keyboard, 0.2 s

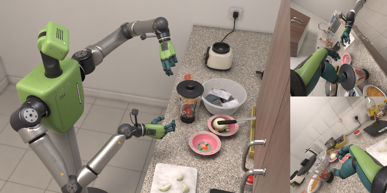R 82 1208 1221, 54 26 80, 83 1 -56, 40, tips 15 19 124, 24 74 126, 6 74 125, -10 40 66, -22 39 59. L 103 1058 1435, 36 93 -7, 11 4 99, 60, tips 15 -9 124, 23 -84 125, 7 -84 125, -10 -40 66, -22 -39 60. Camera 1388, -1 65 76, 100 2 0

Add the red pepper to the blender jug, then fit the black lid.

R> a1 s1 L> a1 r1 x1
